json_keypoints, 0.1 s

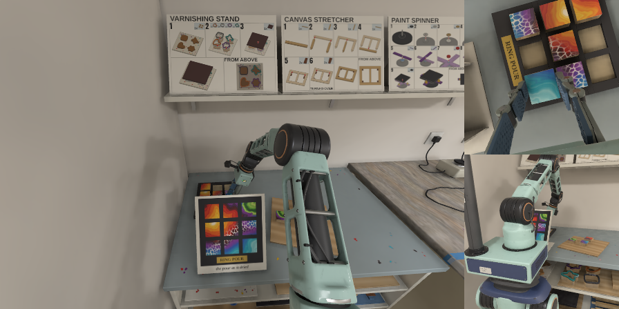R 649 72 954, 7 35 -93, 100 -3 7, 51. Base. Camera 9 127 1585, 85 -8 -52, -9 -100 0
{"arm": {"points": [639.6, 29.6, 1066.4, 613.4, 72.9, 952.0, 683.8, 70.5, 956.7]}, "base": [0.0, 0.0, 0.000]}

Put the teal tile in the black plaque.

{"arm": {"points": [638.7, 31.6, 1063.7, 617.8, 73.5, 949.1, 678.6, 72.0, 953.7]}, "base": [-0.1, -0.2, 0.000]}
